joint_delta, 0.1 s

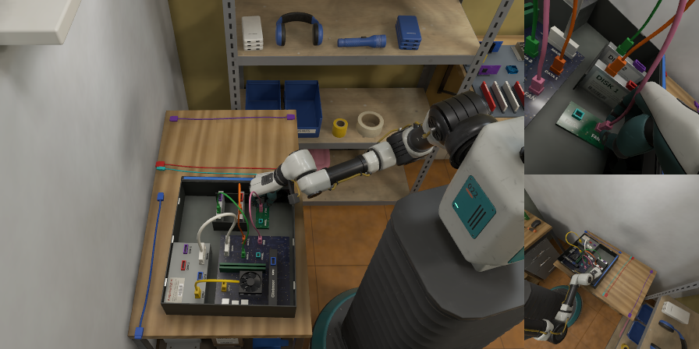R joints -15 29 105 9 -54 31, 382 -397 43, 2 -1 -100, 96 -29 2, 3, tips 16 35 124, 16 61 125, 7 45 63, -10 43 56, -22 41 51. Torso joints 445. Base. Camera 582 321 1215, -16 -57 -81, -96 27 0

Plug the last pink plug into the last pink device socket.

R500500499500500500503t499497500i499501500m500498506r500498506l501498505 B500500500
